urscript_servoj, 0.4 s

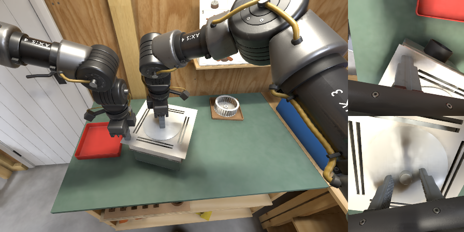R joints 113 -13 -124 76 -56 30 85, 537 47 192, 0 0 -100, -99 -11 0, 46. L joints 111 23 -118 116 -64 9 90, 469 171 174, 0 0 -100, 100 -1 0, 0. Torso joints 773. Base. Head 0 47. Camera 130 0 649, 68 0 -73, 0 -100 0
servoj([1.9667, -0.2295, -2.1608, 1.3277, -0.9843, 0.5292, 1.4861]) # right
rq_move(148) # right
servoj([1.9377, 0.3943, -2.0616, 2.0190, -1.1213, 0.1613, 1.5644]) # left
rq_move(255) # left
set_torso([0.773])
set_base([0.000, 0.000, 0.0000])
set_head([0.0012, 0.8192])

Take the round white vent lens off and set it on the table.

servoj([1.9663, -0.2306, -2.1629, 1.3263, -0.9821, 0.5302, 1.4781]) # right
rq_move(241) # right
servoj([1.9188, 0.3914, -2.0691, 2.0098, -1.1150, 0.1468, 1.5580]) # left
rq_move(254) # left
set_torso([0.772])
set_base([0.000, 0.000, -0.0004])
